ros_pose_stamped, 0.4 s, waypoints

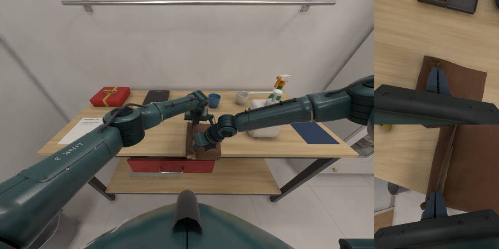R 464 -36 780, 23 46 -86, 41 -84 -35, 2. L 633 -38 776, 35 5 -93, -1 -100 -6, 2. Base. Head 0 42. Camera 113 0 1238, 74 0 -67, 0 -100 0
right_pose: {position: {x: 0.4643, y: -0.0355, z: 0.7804}, orientation: {x: -0.946, y: -0.179, z: -0.163, w: 0.214}}
right_gripper: {position: 0.0017}
left_pose: {position: {x: 0.6328, y: -0.0385, z: 0.7762}, orientation: {x: -0.984, y: 0.012, z: -0.178, w: 0.027}}
left_gripper: {position: 0.0018}
base: {forward: 0.0000, left: 0.0000, turn_left: 0.000}
head: {pan: 0.000, tilt: 0.734}

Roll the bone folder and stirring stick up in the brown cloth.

right_pose: {position: {x: 0.4624, y: -0.0348, z: 0.7796}, orientation: {x: -0.946, y: -0.181, z: -0.162, w: 0.213}}
right_gripper: {position: 0.0237}
left_pose: {position: {x: 0.6338, y: -0.0386, z: 0.7761}, orientation: {x: -0.983, y: 0.012, z: -0.183, w: 0.027}}
left_gripper: {position: 0.0238}
base: {forward: 0.0000, left: -0.0001, turn_left: 0.000}
head: {pan: -0.003, tilt: 0.734}
